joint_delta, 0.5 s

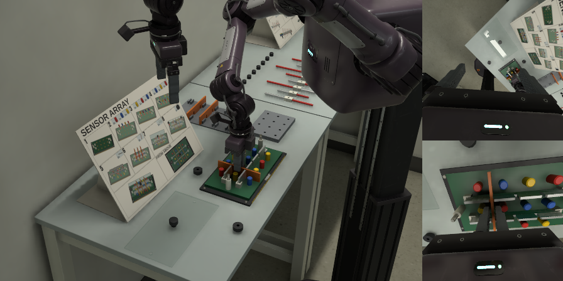R joints 32 61 -81 117 -58 -42 -3, 253 -214 907, 0 0 -100, -71 -71 0, 12. L joints 131 0 -117 74 -78 46 159, 512 -12 1336, 0 0 -100, 0 -100 0, 110. Torso joints 934. Base. Camera 764 1111 1967, -25 -79 -56, -95 30 0

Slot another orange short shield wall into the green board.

R490592524533529543534500 L500499500500500500501500
